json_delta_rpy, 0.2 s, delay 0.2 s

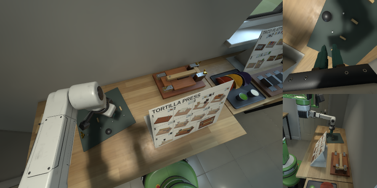R 671 291 137, 0 0 -100, 61 80 0, 16. Base. Head -17 63. Camera 503 177 620, 43 -13 -89, -29 -96 0

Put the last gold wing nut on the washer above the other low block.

{"arm": {"position": {"x": -7.8, "y": 46.5, "z": -2.0}, "rotation": {"roll": 0.3, "pitch": -0.2, "yaw": 10.5}}}
